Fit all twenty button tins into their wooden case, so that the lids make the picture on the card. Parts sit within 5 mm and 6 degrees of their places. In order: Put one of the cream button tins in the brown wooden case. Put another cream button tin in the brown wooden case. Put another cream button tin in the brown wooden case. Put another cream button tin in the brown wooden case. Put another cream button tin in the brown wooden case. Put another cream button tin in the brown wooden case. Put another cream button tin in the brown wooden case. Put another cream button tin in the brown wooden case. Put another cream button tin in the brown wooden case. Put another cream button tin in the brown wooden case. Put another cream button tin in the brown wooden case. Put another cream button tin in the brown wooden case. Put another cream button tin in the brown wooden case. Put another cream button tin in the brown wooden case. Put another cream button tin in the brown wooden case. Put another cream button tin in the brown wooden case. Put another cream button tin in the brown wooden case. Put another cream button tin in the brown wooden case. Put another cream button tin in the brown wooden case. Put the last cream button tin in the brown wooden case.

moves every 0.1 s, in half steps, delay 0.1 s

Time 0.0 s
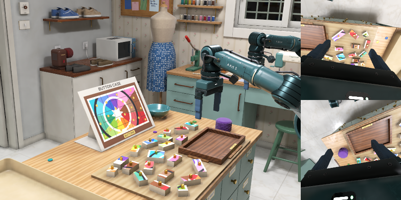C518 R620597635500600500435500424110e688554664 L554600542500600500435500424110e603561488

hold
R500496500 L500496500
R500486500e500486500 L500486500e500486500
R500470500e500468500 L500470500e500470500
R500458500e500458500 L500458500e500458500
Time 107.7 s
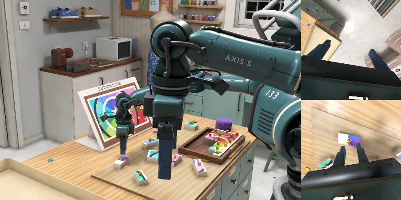C518 R476657575500600500501500600030e548578586 L511569390500600500487499401110e582531371

hold
R498500504
hold
hold
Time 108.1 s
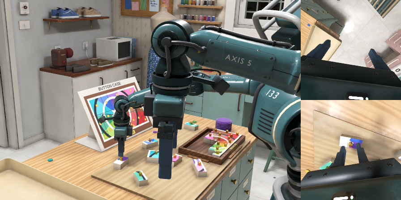C518 R474658575500600500501500600030e546580583 L511569390500600500487500401110e582531371

R500514502
R500526502500502498500
R498532500
R498526500500500500470
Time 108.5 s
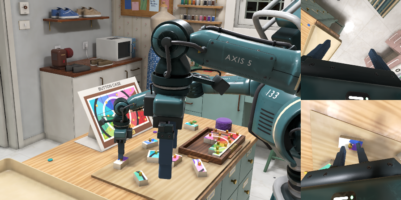C518 R474662575501600500502500600030e545582581 L511569390500600500487500401110e582531371

R500516500
hold
hold
hold
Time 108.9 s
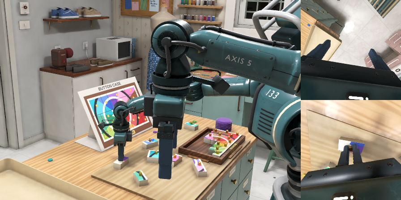C518 R474665575500600500502500600011e545585579 L511569390500600500487500401110e582531371

hold
R500496500
R500478500
R504456502
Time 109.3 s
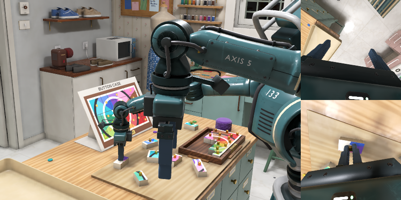C518 R474664575501600500502500600010e545585579 L511569390500600500487500401110e582531371

R516432509500498498500
R535422517500492498500e528434561
R565438532500482498500
R592466546498472498500
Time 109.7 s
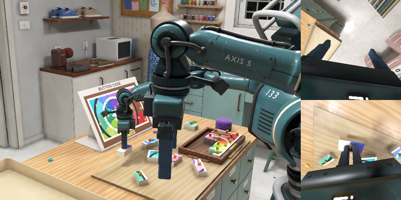C518 R479649577500600501497499600010e549575588 L511569390500600500487500401110e582531371

R608488556498462498500
R614498558498456498500
R616502558500450498500
R614502556500446498500
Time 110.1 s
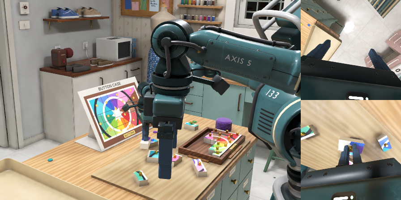C518 R498646588500600500473500596010e567567609 L511569390500600500486500401110e582531371

R614504556500442498500
R612504558500440498500
R612502558498440498500
R612502556498442498500
